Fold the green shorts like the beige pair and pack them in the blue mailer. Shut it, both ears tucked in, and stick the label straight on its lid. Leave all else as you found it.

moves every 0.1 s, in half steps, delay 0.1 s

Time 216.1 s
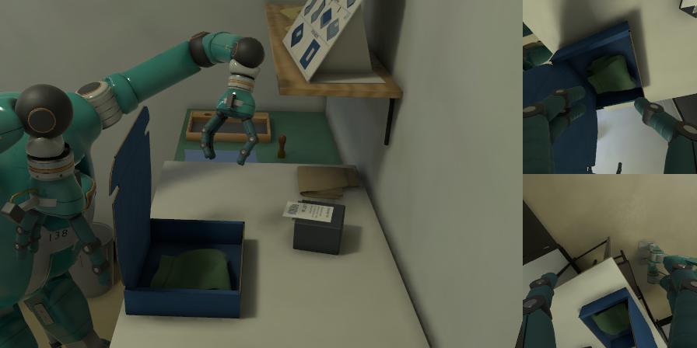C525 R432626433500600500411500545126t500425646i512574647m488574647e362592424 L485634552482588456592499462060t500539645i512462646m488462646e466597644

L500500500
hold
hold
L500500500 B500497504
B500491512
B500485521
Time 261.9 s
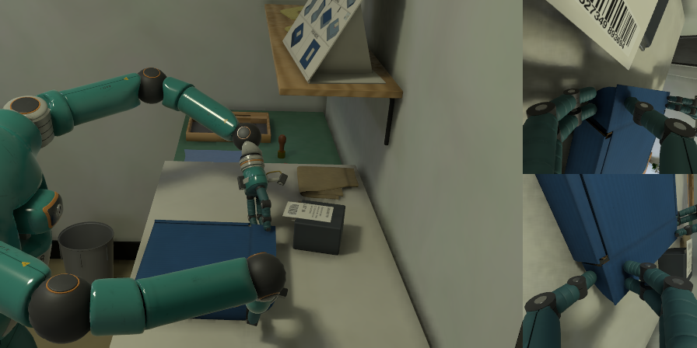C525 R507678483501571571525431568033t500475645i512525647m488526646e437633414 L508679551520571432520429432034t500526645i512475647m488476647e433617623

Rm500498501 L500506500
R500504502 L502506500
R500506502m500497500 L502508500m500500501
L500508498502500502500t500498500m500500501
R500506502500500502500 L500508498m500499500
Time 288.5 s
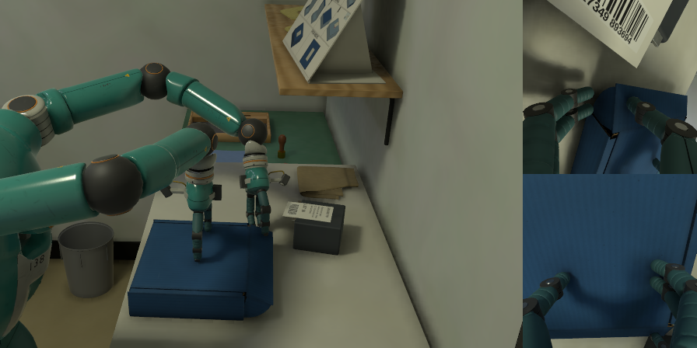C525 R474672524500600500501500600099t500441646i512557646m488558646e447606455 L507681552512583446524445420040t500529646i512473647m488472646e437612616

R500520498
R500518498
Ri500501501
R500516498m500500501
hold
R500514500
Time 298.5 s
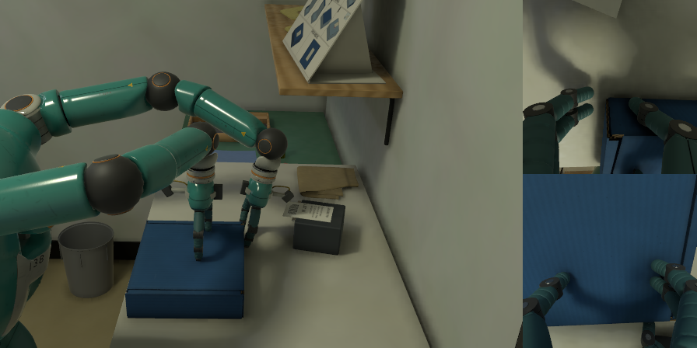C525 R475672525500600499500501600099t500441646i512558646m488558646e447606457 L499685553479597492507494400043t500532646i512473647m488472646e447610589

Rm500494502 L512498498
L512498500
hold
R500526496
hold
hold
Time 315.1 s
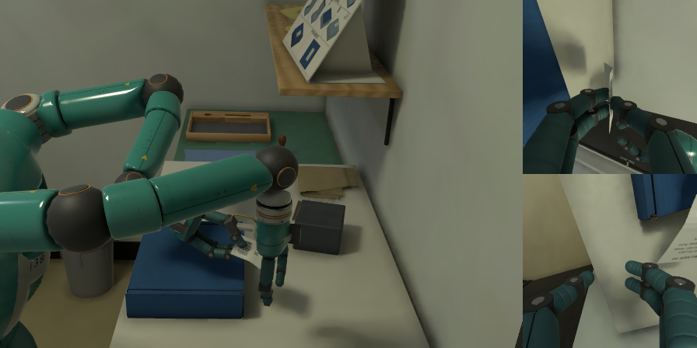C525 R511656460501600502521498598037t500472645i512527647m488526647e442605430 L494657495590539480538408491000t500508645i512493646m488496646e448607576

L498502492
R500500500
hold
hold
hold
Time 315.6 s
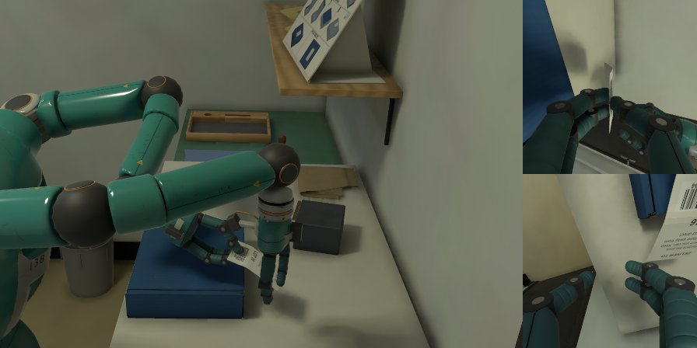C525 R511656461500600500524500597037t500472645i512527647m488526647e443605432 L493658493590539480538408491000t500508645i512493646m488496646e448607572

B496499504
B486496514
B471493528
B458489540
B449486548
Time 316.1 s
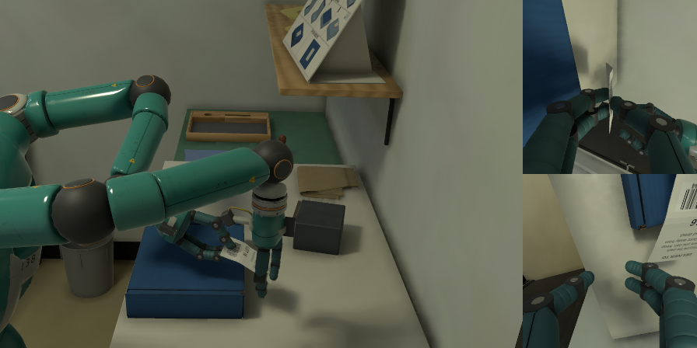C525 R504656471500600500516500599037t500472645i512527647m488526647e438605436 L484658501591540487539408494000t500508645i512493646m488496646e432607577

B446485551
B448485550
B455487544
B466490533
B481495519
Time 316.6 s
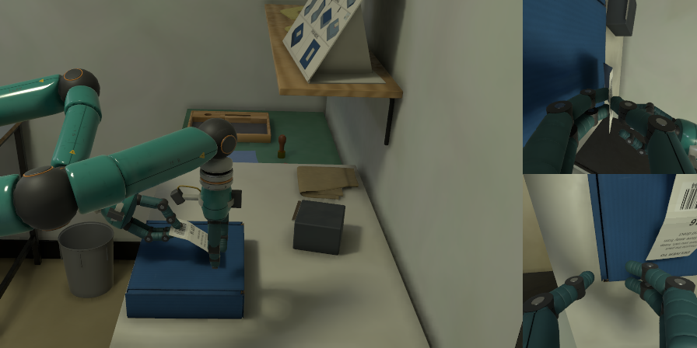C525 R482655488500600500499500600037t500472645i512527647m488526647e424605443 L457657514592539503539408501000t500508645i512493646m488496646e395607581

hold
hold
hold
hold
hold
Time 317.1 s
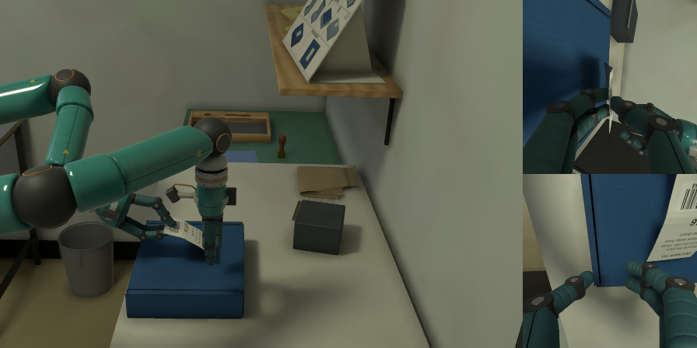C525 R482656490500600500498500600037t500472645i512527647m488526647e424605444 L457658516592539504539408501000t500508645i512493646m488496646e393607581

hold
R502502500
hold
hold
hold
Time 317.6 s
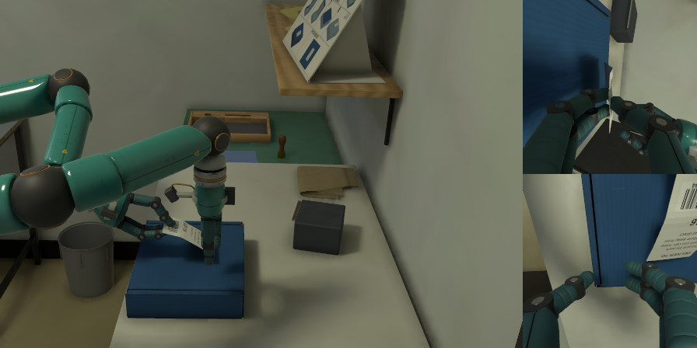C525 R482656490500600500498500600037t500472645i512527647m488526647e423605444 L457658516592539504539408501000t500508645i512493646m488496646e393607581

L502504500502502500500
L505508503
L507510506502502500500
L505510503504502499500
L505508503504502499500
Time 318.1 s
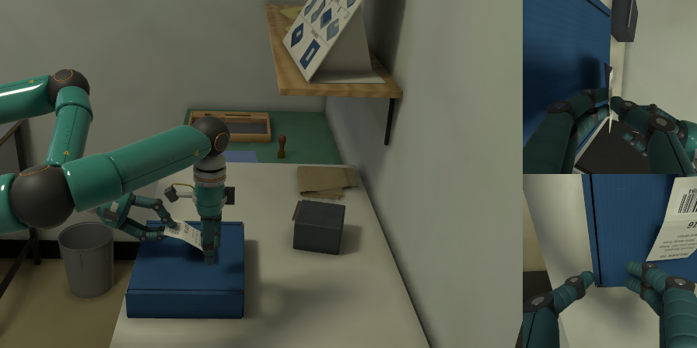C525 R482656490500600500498500600037t500472645i512527647m488526647e423605444 L458660516592539504539408498000t500508645i512493646m488496646e393608581

L505508503504502501500
L505510503504502501500
L505510503
L504506501502502500500
hold
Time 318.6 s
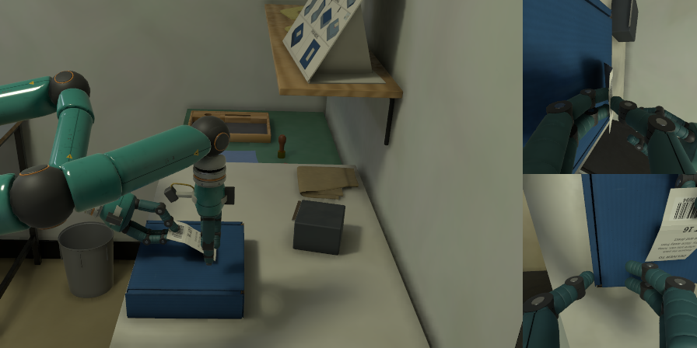C525 R482656490500600500498500600037t500472645i512527647m488526647e423605444 L459662517592540503540408495000t500508645i512493646m488496646e393609582

hold
R499502512 L500502502
R498504522 L500504500
R499506529 L500506500
R499506529 L500506500
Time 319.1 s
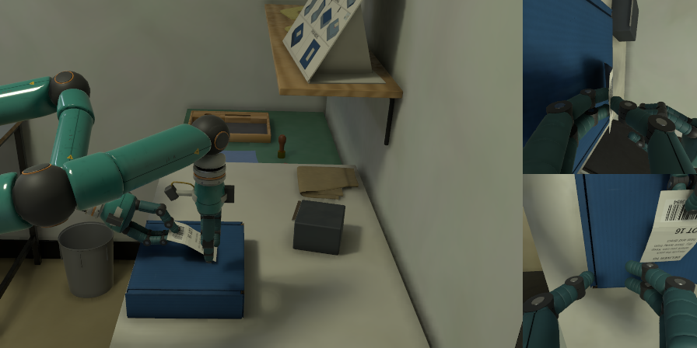C525 R482657494500600500498500600037t500472645i512527647m488526647e424606447 L459663517592540503540408495000t500508645i512493646m488496646e393609582

R496506530 L498508500
R496508532 L498508500
R497510534 L496510499
R497514534 L496510501
R497514536 L498510501
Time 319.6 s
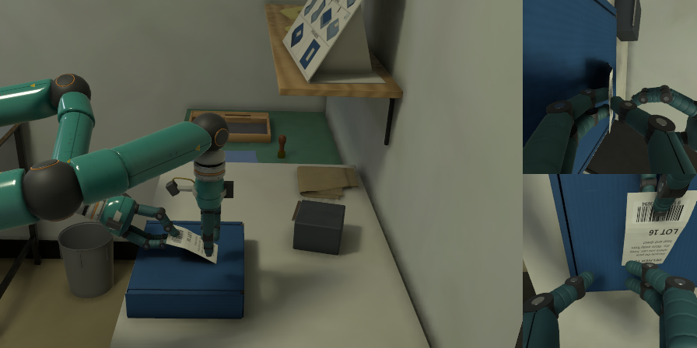C525 R481659503500600500498500600037t500472645i512527647m488526647e424608455 L458665517592540503540408495000t500508645i512493646m488496646e393611581

R496514538 L498508500
R494516538
R494518538 L500502500
R495520536
R497520528
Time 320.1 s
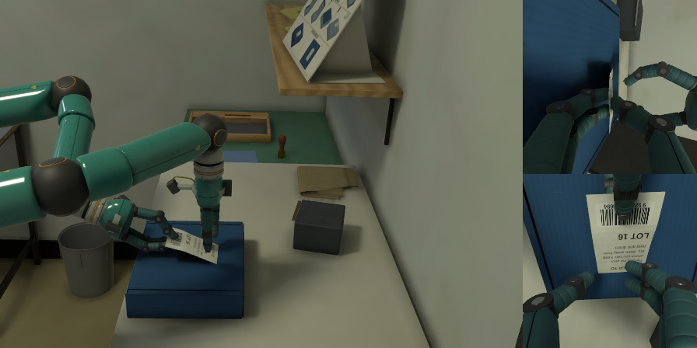C525 R479664513500600500498500600037t500472645i512527647m488526647e423611464 L458666517592540503540408495000t500508645i512493646m488496646e393612581

R498512516
hold
hold
hold
R500506500
R502512500
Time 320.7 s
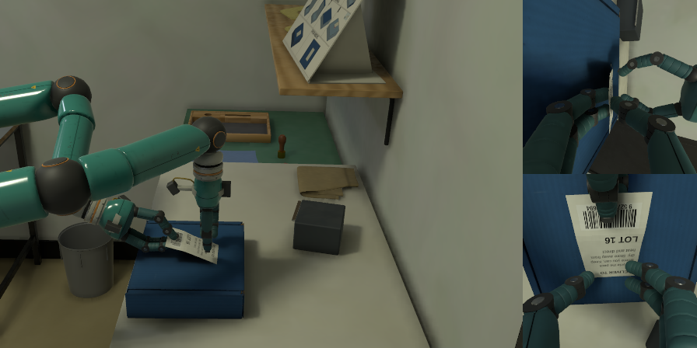C525 R479666515500600500498500600037t500472645i512527647m488526647e423613466 L458666517592540503540408495000t500508645i512493646m488496646e393612581

R504514501
R504514501 L502500500
R502514500
R502514500 L502502500
R502512500
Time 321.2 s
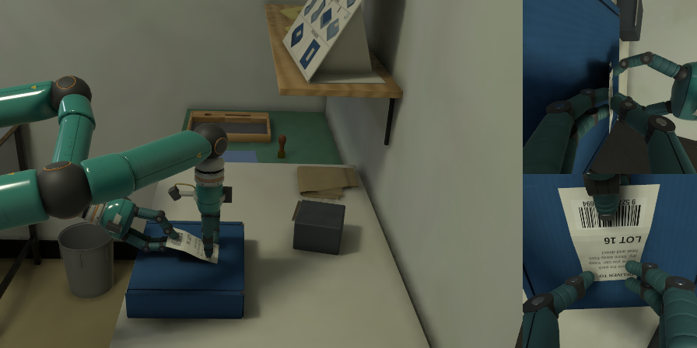C525 R480670515500600500498500600037t500472645i512527647m488526647e423615467 L458666517592540503540408495000t500508645i512493646m488496646e393612581

R502512500
R502508500
hold
hold
hold
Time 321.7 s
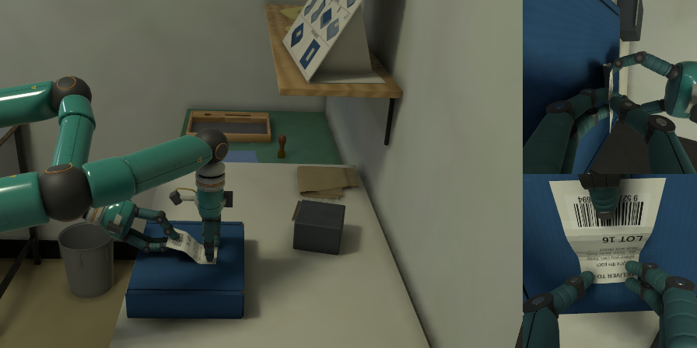C525 R480672516500600500498500600037t500472645i512527647m488526647e423616467 L459667517592540503540408495000t500508645i512493646m488496646e393612581

R500504500
R500508500
R500510500
R500510498
hold
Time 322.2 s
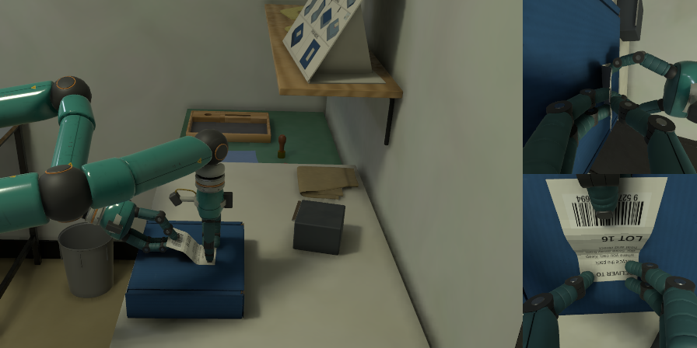C525 R480672516500600500498500600037t500472645i512527647m488526646e423616467 L458667517592540503540408495000t500508645i512493646m488496646e393612581

Rt500500501
R500508500
Ri500499500
Rt500500501
hold
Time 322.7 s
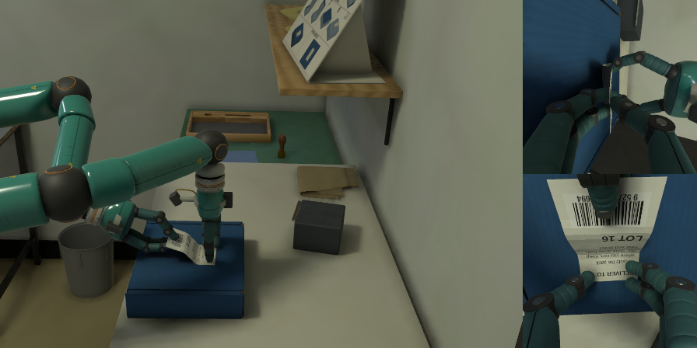C525 R480672516500600500498500600037t500473645i512527647m488527646e423616467 L458667517592540503540408494000t500508645i512493646m488496646e393612581

hold
R500508500 Lt500504499i500501500m500501500
R500506500 Li500501500m500501500
Lt500504499m500499500
Lt500504499m500499500
Lt500505499i500500499
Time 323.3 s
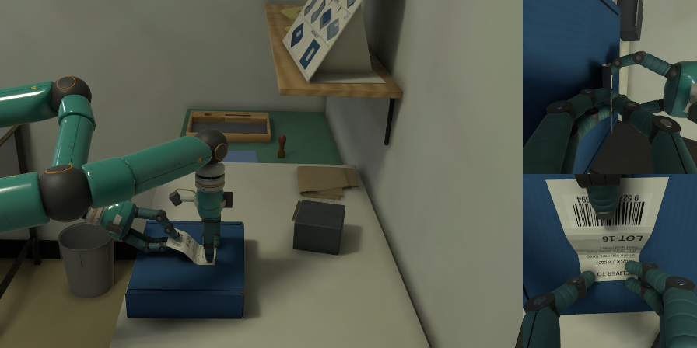C525 R480672515500600500498500600037t500473646i512526647m488527646e423616467 L458667517592540503540408495000t500512644i512493646m488497646e393612581

Rt500499500 Lt500507500
Lt500508501
Lt500508501i500500501
Lt500506501
hold
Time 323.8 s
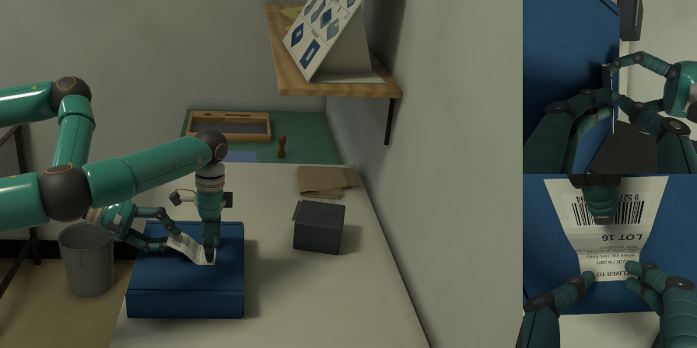C525 R480672515500600500498500600037t500473645i512526646m488527646e423616467 L458667517592540503540408495010t500522644i512493646m488496646e393612581

hold
R500508500i500501500 L492500500
L484500500i500500499
L480498499
L480500499t500501501
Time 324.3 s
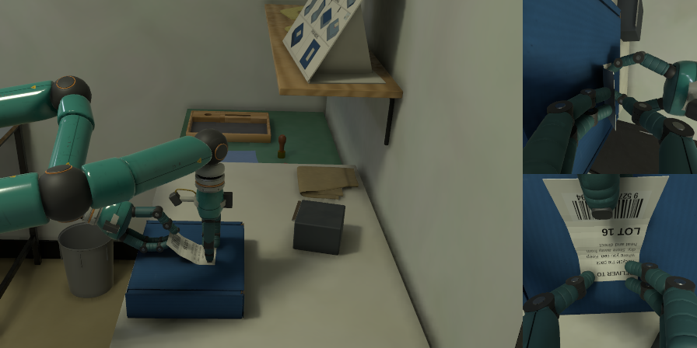C525 R480672515500600500498500600037t500473645i512526646m488527646e423616467 L456667517592540503540408494012t500524645i512493646m488496646e393612582

L479500501
L480500499
Rt500498501 L480498499t500501500
Ri500501501 L478500498
L479500501
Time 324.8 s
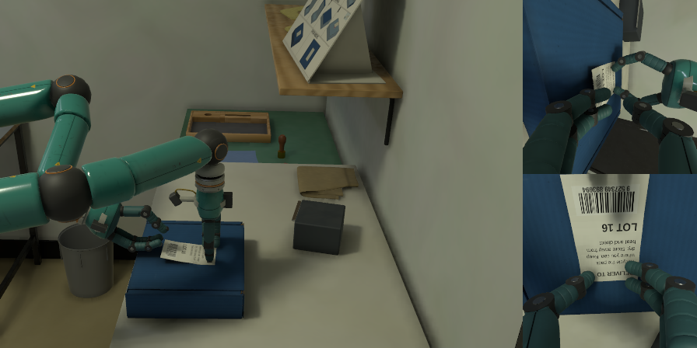C525 R480672515500600500498500600037t500473645i512526646m488527646e423616467 L450666517592540503540408495014t500525646i512493646m488496646e393611582

L482500499
L490500499
hold
hold
Rt500499500
